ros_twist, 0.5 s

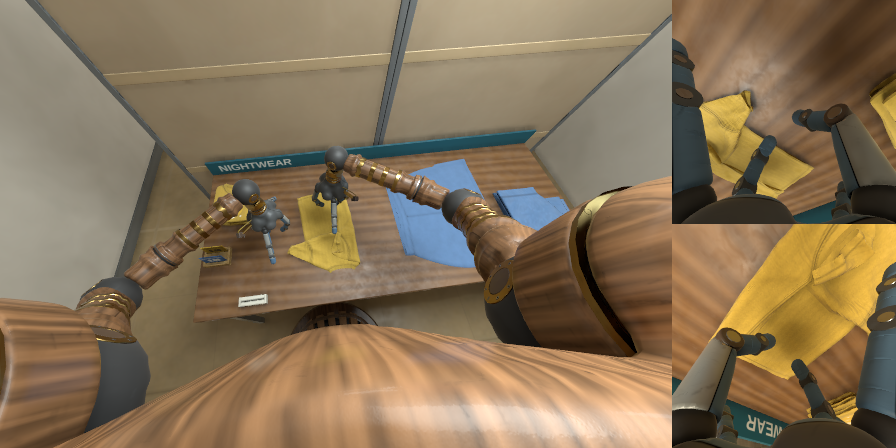R 629 -66 116, 1 11 -99, 0 99 11, 40, tips 0 -30 179, 146 0 158, 0 30 179, -146 0 157. L 544 182 102, 0 -8 -100, 5 100 -8, 40, tips 0 30 179, 145 0 159, 0 -30 179, -146 0 158. Base. Camera 100 -9 968, 44 -7 -89, -16 -99 0

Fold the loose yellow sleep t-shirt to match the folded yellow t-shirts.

right_twist: {linear: {x: -0.167, y: -0.049, z: 0.006}, angular: {x: -0.05, y: 0.01, z: -0.03}}
right_gripper: {position: 0.042}
right_thumb: {thumb_x: 0.000, thumb_y: 0.000, thumb_z: 0.000}
right_index: {index_x: 0.000, index_y: 0.000, index_z: 0.000}
right_middle: {middle_x: 0.000, middle_y: 0.002, middle_z: 0.000}
right_ring: {ring_x: 0.000, ring_y: 0.000, ring_z: 0.000}
left_twist: {linear: {x: 0.152, y: -0.013, z: 0.011}, angular: {x: 0.00, y: -0.02, z: -0.22}}
left_gripper: {position: 0.043}
left_thumb: {thumb_x: 0.000, thumb_y: 0.002, thumb_z: 0.000}
left_index: {index_x: 0.000, index_y: 0.000, index_z: 0.000}
left_middle: {middle_x: 0.000, middle_y: 0.000, middle_z: 0.000}
left_ring: {ring_x: 0.000, ring_y: 0.000, ring_z: 0.000}
cmd_vel: {linear: {x: 0.000, y: 0.000}, angular: {z: 0.000}}
